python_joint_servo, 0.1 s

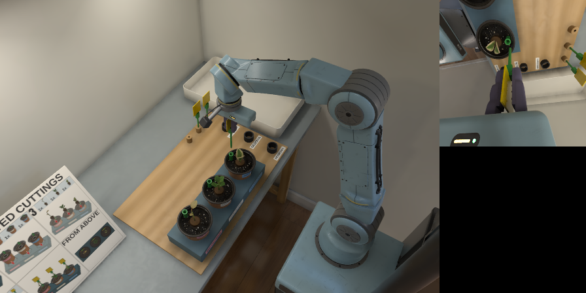R joints 3 11 2 100 -23 82 64, 490 -11 1046, 0 2 -100, 100 1 0, 11. Torso joints 412. Base. Camera 114 556 1797, 37 -50 -78, -83 -55 -4
arm.servo_j([0.060, 0.185, 0.032, 1.743, -0.397, 1.434, 1.116])
arm.gripper.move(0.011)
torso.move(0.412)
base.move(0.000, 0.000, 0.000)

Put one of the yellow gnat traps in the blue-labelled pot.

arm.servo_j([0.055, 0.179, 0.034, 1.757, -0.393, 1.423, 1.128])
arm.gripper.move(0.000)
